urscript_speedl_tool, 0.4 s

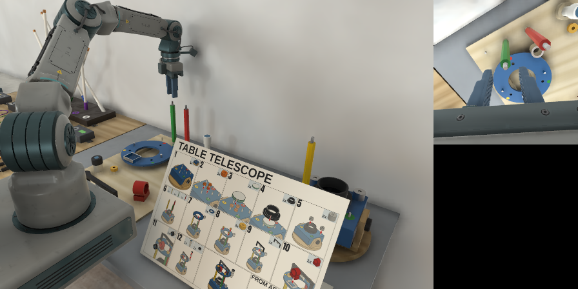R -163 391 1201, -1 100 0, 50 0 -87, 36. Base. Camera 619, 0 45 89, 100 -1 0

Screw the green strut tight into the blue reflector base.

speedl(in_tool([0.002, 0.001, 0.131, -0.02, 0.02, -0.01]), a=5)
rq_move(172)
set_base([0.000, 0.000, 0.000])
